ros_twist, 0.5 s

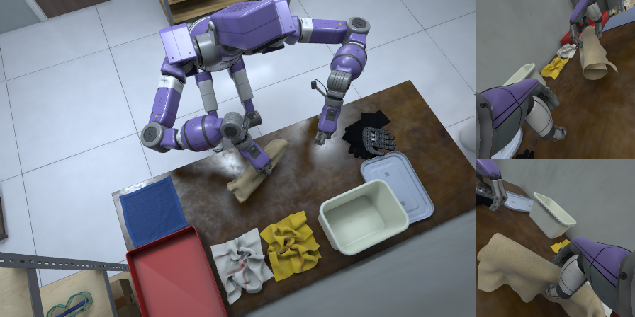R 552 -35 121, 10 5 -99, 88 46 11, 37, tips 14 18 124, 24 69 126, 6 70 126, -11 43 56. L 499 230 103, 7 -4 -100, -86 50 -8, 45, tips 15 -17 124, 24 -77 126, 7 -76 126, -10 -40 66. Base. Camera 883 -234 1200, -33 11 -94, 33 94 0

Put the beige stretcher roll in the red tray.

right_twist: {linear: {x: 0.028, y: -0.052, z: 0.019}, angular: {x: 0.00, y: 0.01, z: 0.47}}
right_gripper: {position: 0.022}
right_thumb: {thumb_x: 0.000, thumb_y: 0.000, thumb_z: 0.000}
right_index: {index_x: 0.000, index_y: 0.000, index_z: 0.000}
right_middle: {middle_x: 0.000, middle_y: 0.000, middle_z: 0.000}
right_ring: {ring_x: 0.000, ring_y: 0.000, ring_z: 0.000}
left_twist: {linear: {x: 0.000, y: 0.000, z: 0.000}, angular: {x: 0.00, y: 0.00, z: 0.00}}
left_gripper: {position: 0.045}
left_thumb: {thumb_x: 0.000, thumb_y: 0.000, thumb_z: 0.000}
left_index: {index_x: 0.000, index_y: 0.000, index_z: 0.000}
left_middle: {middle_x: 0.000, middle_y: 0.000, middle_z: 0.000}
left_ring: {ring_x: 0.000, ring_y: 0.000, ring_z: 0.000}
cmd_vel: {linear: {x: 0.000, y: 0.000}, angular: {z: 0.000}}
